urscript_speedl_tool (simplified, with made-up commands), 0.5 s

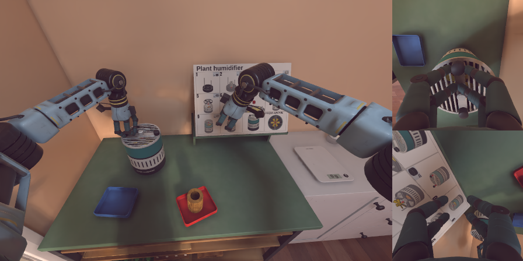R 109 339 484, -20 88 44, -39 34 -86, 32, tips 19 -24 131, 19 24 131, -19 24 131, -19 -24 131. L -276 409 495, 0 100 0, 6 0 100, 19, tips 18 18 131, 19 -17 131, -19 -6 128, -19 7 128. Base. Head 16 39. Camera 1424, 0 63 78, 100 0 0

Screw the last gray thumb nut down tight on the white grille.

right: speedl(in_tool([0.000, 0.000, 0.000, 0.00, 0.00, 0.00]), a=5)
right: rq_move(182)
right: set_thumb([0.000, 0.000, 0.000])
right: set_index([0.000, 0.000, 0.000])
right: set_middle([0.000, 0.000, 0.000])
right: set_ring([0.000, 0.000, 0.000])
left: speedl(in_tool([0.020, -0.033, -0.001, 0.00, 0.00, 2.12]), a=5)
left: rq_move(245)
left: set_thumb([0.000, 0.000, 0.000])
left: set_index([0.000, -0.002, 0.001])
left: set_middle([0.000, -0.002, 0.001])
left: set_ring([0.000, 0.000, 0.000])
set_base([0.000, 0.000, 0.000])
set_head([0.00, 0.00])
